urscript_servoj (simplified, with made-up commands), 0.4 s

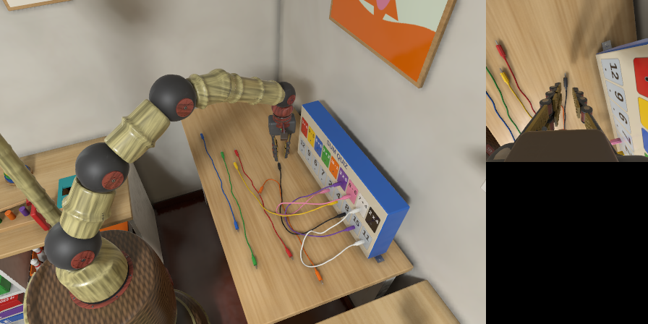R joints -12 40 17 63 1 58 -53, 756 157 85, 2 2 -100, 90 -43 1, 24. Torso joints 72. Camera 242 -584 989, 29 62 -72, 88 -48 -6
servoj([-0.2066, 0.6930, 0.3046, 1.1048, 0.0149, 1.0143, -0.9251])
rq_move(208)
set_torso([0.072])

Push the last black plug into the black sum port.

servoj([-0.2186, 0.7171, 0.3092, 1.0926, 0.0236, 0.9974, -0.9179])
